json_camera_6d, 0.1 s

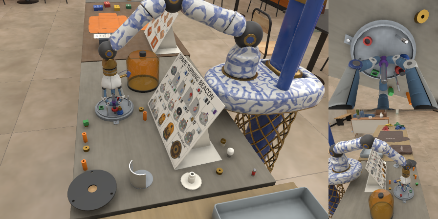R -234 -36 1159, -2 80 60, 18 59 -79, 16, tips 0 -16 146, 15 8 146, -13 8 147. Base. Camera 722, 4 -80 -60
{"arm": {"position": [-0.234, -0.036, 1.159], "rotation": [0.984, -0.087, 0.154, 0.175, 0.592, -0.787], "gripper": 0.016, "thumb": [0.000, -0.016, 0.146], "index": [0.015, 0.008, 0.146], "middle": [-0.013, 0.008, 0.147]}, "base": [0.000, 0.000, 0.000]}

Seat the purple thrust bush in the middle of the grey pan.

{"arm": {"position": [-0.235, -0.030, 1.164], "rotation": [0.984, -0.085, 0.155, 0.175, 0.592, -0.787], "gripper": 0.001, "thumb": [0.000, -0.008, 0.142], "index": [0.003, 0.002, 0.140], "middle": [-0.001, 0.002, 0.141]}, "base": [0.000, 0.000, 0.000]}
